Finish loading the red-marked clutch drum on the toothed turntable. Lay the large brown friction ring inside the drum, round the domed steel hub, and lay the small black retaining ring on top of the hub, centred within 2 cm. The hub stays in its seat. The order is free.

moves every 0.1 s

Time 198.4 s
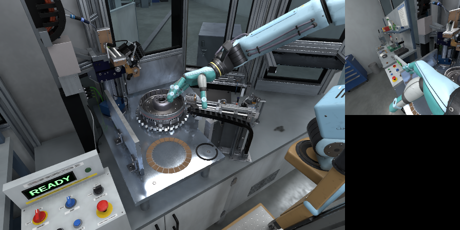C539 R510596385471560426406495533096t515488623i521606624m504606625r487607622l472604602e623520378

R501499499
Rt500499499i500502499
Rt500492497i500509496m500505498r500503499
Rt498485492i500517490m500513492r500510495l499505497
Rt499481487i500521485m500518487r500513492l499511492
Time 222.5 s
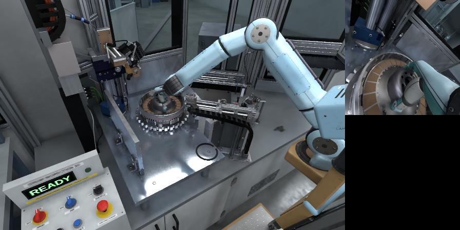C539 R481662471493599512451487586096t515492623i522604624m504606624r488611620l471608600e575557428

Rt500490497i499508497m500506499l501500500
Rt500489497i499508497m500506499l500501499
Rt500496500i500503499m500502500
R501498499t500501500i500499500m500499500
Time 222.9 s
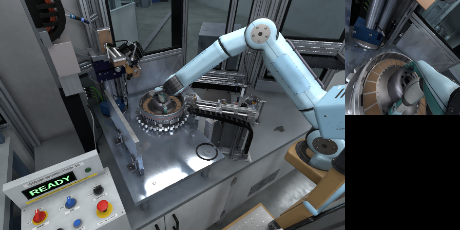C539 R481662471493599512451486586096t515481620i521612621m504612623r488611620l472607601e575557428

Rt500503501l499503498
R501495499
R501491499
R501485499
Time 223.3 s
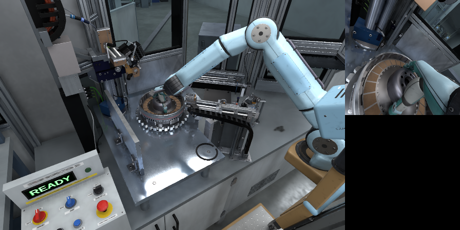C539 R481661471493599512451486586096t515484621i521610621m504611623r488611620l472609599e576557428

R501478500l500501499
R500470500
R500463499
R501459499
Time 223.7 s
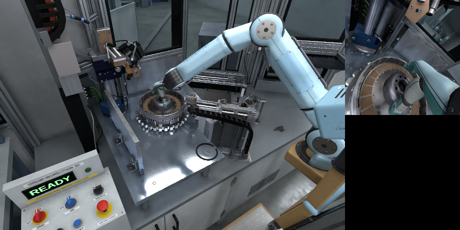C539 R481653471493599512451486586096t515484621i521610621m504611623r488611620l472607601e579553426

R501458499l499503498
R501462499
R501469499
R501480499l500501499
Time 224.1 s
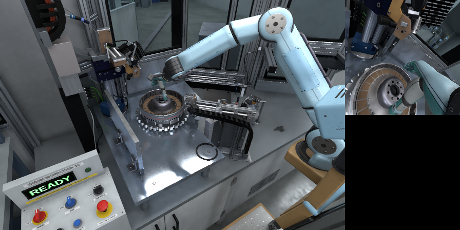C539 R481641471493599512451486586096t515484621i521610621m504611623r488611620l472609599e583548424

hold
hold
Rl500502499
hold
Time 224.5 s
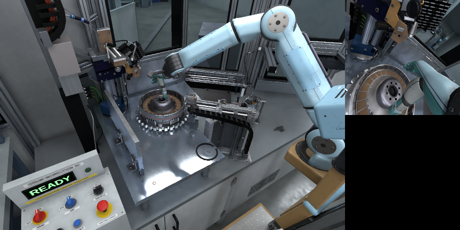C539 R481638471493599512451486586096t515484621i521610621m504611623r488611620l472606601e584548424

hold
Rm500499500
Rt500501500i498499501m500485501r500491501l500498501
Rt500502501i496497502m500453489r500461498l501478508
